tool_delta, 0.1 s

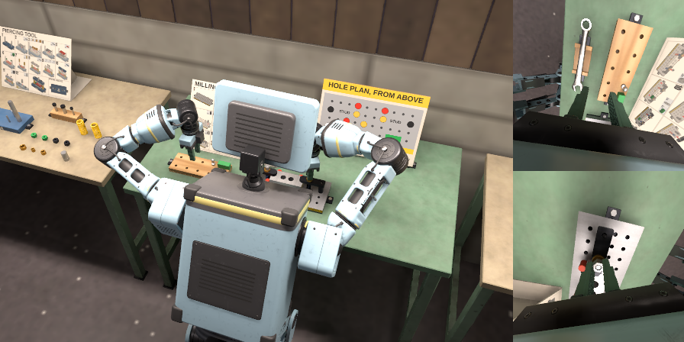R 156 1361 1248, 0 100 0, 11 0 -99, 16. L -285 1301 1318, 0 100 0, 34 0 94, 36. Base. Camera 1468, -3 73 68, 100 4 0

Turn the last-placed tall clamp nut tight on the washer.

R500499500500500500484 L500500500 B500500500
